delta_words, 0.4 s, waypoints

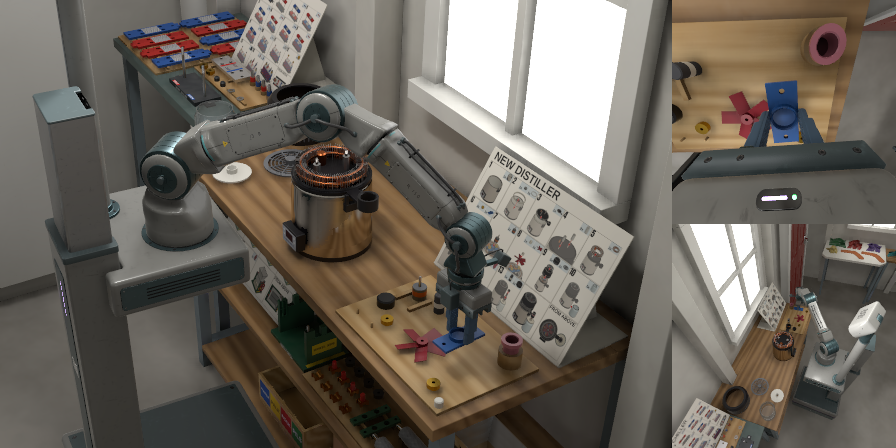R 247 1276 1578, 0 100 -1, 57 -1 -82, 40. Base. Camera 1363, 0 55 84, 100 0 0

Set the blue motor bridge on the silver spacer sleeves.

R left 68 up 74 away 120 cw 1 close 13 B500500500
